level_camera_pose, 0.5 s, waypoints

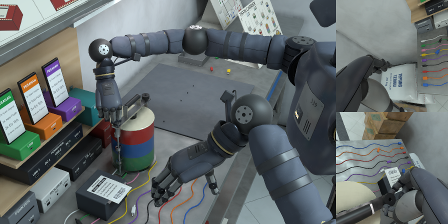R -147 745 1048, 2 99 14, 24 13 -96, 11, tips 15 27 124, 15 64 125, 7 44 71, -10 40 63, -21 39 57. L 49 598 597, 0 100 0, 100 0 9, 96, tips 15 12 123, 21 -106 124, 4 -106 125, -13 -107 122, -28 -104 102. Base. Camera 973, 1 56 83, 100 -2 0
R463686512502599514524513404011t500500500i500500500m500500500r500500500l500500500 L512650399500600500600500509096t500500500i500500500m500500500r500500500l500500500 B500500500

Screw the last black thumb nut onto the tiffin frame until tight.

R463687512503599515455514412000t501515496i502485495m500500495r500500495l500501496
